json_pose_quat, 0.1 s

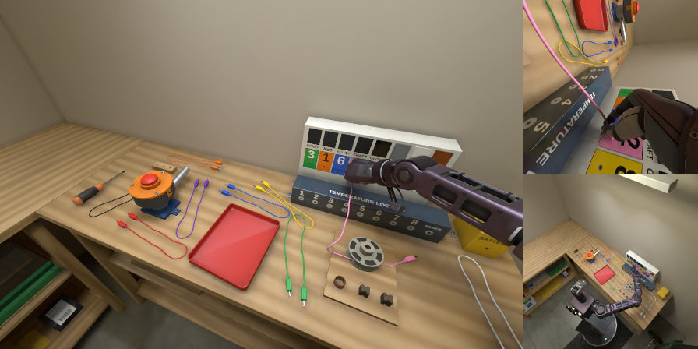R 667 -156 128, 65 -13 -75, 20 98 0, 0, tips 13 34 105, 14 46 106, 5 38 52, -8 36 47, -18 35 43. Base. Head 11 40. Camera 134 15 553, 76 15 -64, 20 -98 0
{"arm": {"position": [0.667, -0.156, 0.128], "rotation": [0.353, 0.096, 0.930, -0.036], "gripper": 0.000, "thumb": [0.013, 0.034, 0.105], "index": [0.014, 0.046, 0.106], "middle": [0.005, 0.038, 0.052], "ring": [-0.008, 0.036, 0.047], "little": [-0.018, 0.035, 0.043]}, "base": [0.000, 0.000, 0.000], "head": [0.201, 0.691]}

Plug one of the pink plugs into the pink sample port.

{"arm": {"position": [0.668, -0.156, 0.129], "rotation": [0.354, 0.096, 0.930, -0.035], "thumb": [0.013, 0.033, 0.103], "index": [0.014, 0.046, 0.104], "middle": [0.005, 0.037, 0.057], "ring": [-0.008, 0.034, 0.051], "little": [-0.017, 0.034, 0.047]}}
